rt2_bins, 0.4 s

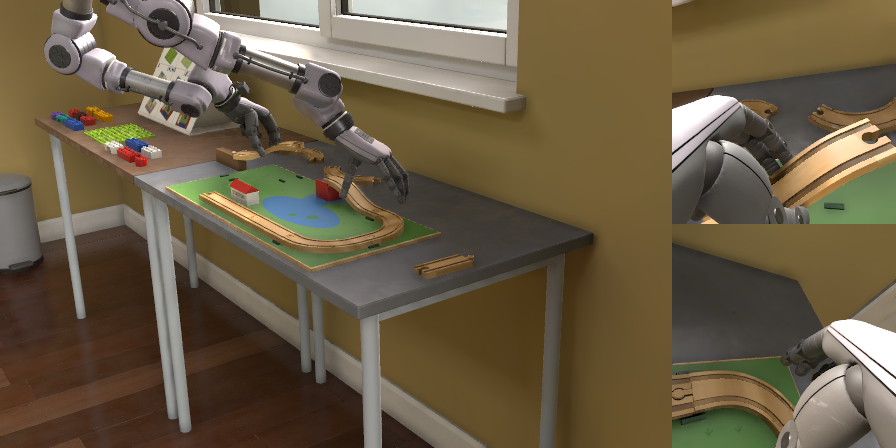R 618 74 824, 0 0 -100, 100 0 0, 96, tips 15 -12 123, 26 105 124, 5 106 125, -16 106 122, -40 102 103. L 312 399 827, 32 -11 -94, -32 -95 0, 35, tips 15 -22 124, 23 -72 125, 5 -72 125, -12 -42 56, -28 -39 51. Base. Camera 888 -1535 1332, -20 92 -33, 98 20 -4

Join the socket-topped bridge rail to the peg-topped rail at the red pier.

0 128 128 128 128 128 128 0 128 128 128 128 128 128 128 128 128 128 128 128 128 128 128 194 94 122 128 128 59 200 128 128 128 128 128 128 128 128 128 128 128 128 128 128 128 128 128 128
